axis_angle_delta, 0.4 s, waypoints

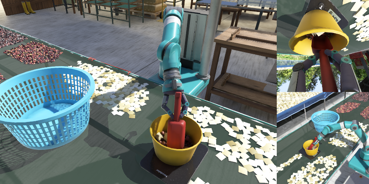R 549 307 152, 47 47 -74, -65 76 7, 12, tips 0 -14 121, 10 11 122, -10 14 122. Camera 1053 545 608, -65 -52 -55, -62 79 -2

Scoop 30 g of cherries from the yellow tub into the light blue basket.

position: -0.9 -0.4 0.2; rotation: -0.49 0.87 -0.02 3.6; gripper: 0.0; thumb: 0.0 1.9 -0.9; index: 0.0 -1.1 -0.5; middle: 0.0 -2.1 -1.0
